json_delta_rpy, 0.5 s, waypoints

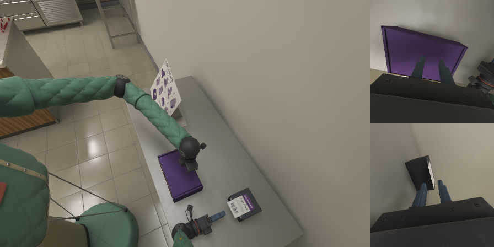R 766 -279 877, 100 -2 0, 0 0 100, 28. L 702 -23 947, 0 0 -100, -1 -100 0, 35. Base. Camera 529 -333 1814, 25 53 -81, 91 -41 2

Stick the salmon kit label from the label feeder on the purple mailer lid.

{"right": {"position": {"x": 53.6, "y": -2.1, "z": -1.2}}, "left": {"position": {"x": -0.1, "y": 0.1, "z": 0.3}}}
